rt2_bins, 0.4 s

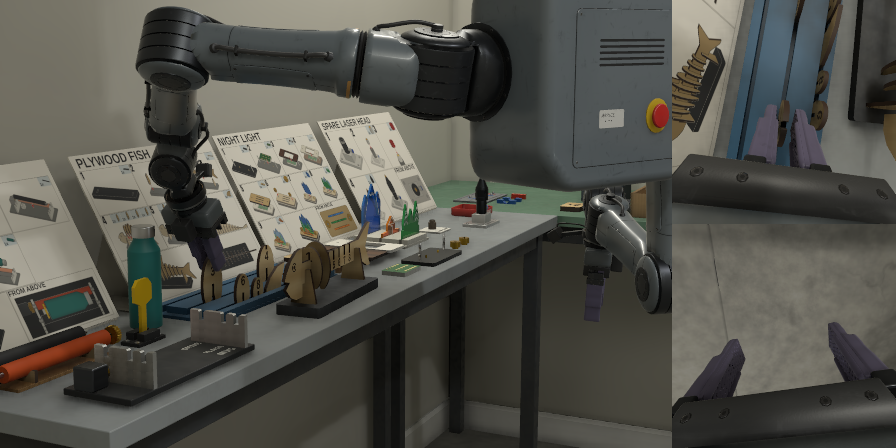R 324 -431 812, 9 -1 -100, 60 -80 6, 94. L 585 266 948, 22 -45 -87, -90 -44 0, 18. Base. Camera -1063 1220 1321, 79 -59 -16, -60 -80 -1

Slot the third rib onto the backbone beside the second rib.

0 128 128 128 128 128 128 0 128 128 128 128 128 128 254 128 128 128
